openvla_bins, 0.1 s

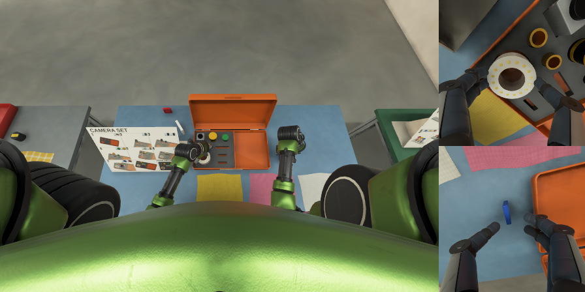R 350 37 892, -3 33 94, -99 -12 2, 39, tips 0 -29 145, 12 28 147, -12 28 147. L -90 59 929, -1 35 94, 72 -65 25, 72, tips 0 45 145, 12 -44 146, -12 -44 146. Base. Head 0 69. Camera 953, 0 -36 -93

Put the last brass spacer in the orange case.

129 129 131 128 128 128 80 128 128 128 128 128 128 128 128 128 128 128 128 128 128 128 115 128 128 128 128 128 128 128 128 128 128 128 128 128 128
